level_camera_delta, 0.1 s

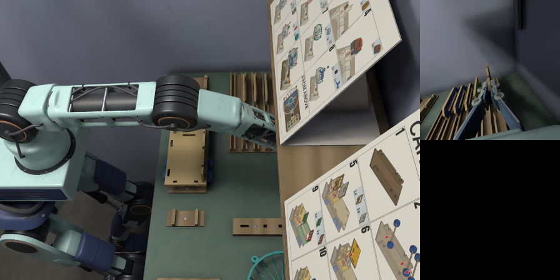R 184 933 823, 5 32 94, 100 -1 -5, 5. Base. Camera 1024, -6 82 57, 100 7 0

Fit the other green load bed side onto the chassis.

R463481464507499500495 B500500500
